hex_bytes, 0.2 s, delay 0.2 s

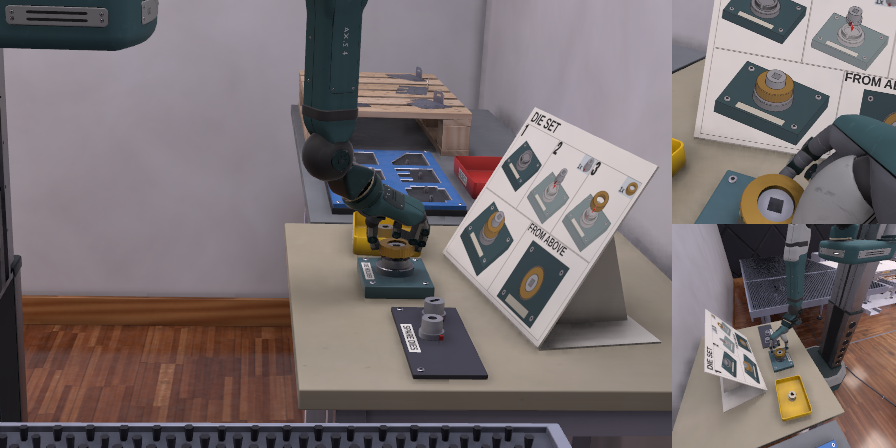R 120 531 1635, 2 86 51, 100 0 -4, 35, tips 15 13 124, 15 80 125, 7 45 63. Camera 600, 1 29 96, 100 -4 0

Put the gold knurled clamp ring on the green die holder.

7EA8038387E9819814CC5800800800800800800800800800
